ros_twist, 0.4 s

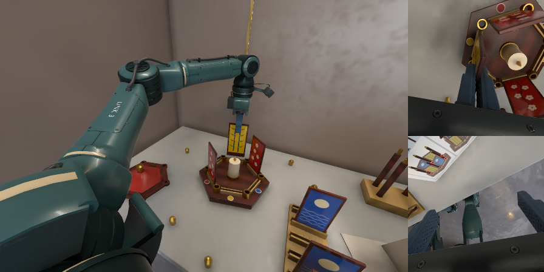R 341 -230 178, 0 0 -100, 0 -100 0, 110. L 542 336 176, 0 0 -100, -85 -52 0, 4. Base. Head 45 29. Camera 94 64 431, 62 62 -49, 71 -71 0

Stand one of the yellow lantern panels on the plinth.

right_twist: {linear: {x: 0.000, y: 0.000, z: 0.000}, angular: {x: 0.00, y: 0.00, z: 0.00}}
right_gripper: {position: 0.110}
left_twist: {linear: {x: 0.017, y: 0.016, z: -0.019}, angular: {x: -0.15, y: 0.22, z: 0.00}}
left_gripper: {position: 0.000}
cmd_vel: {linear: {x: 0.000, y: 0.000}, angular: {z: 0.000}}
head: {pan: 0.00, tilt: 0.00}
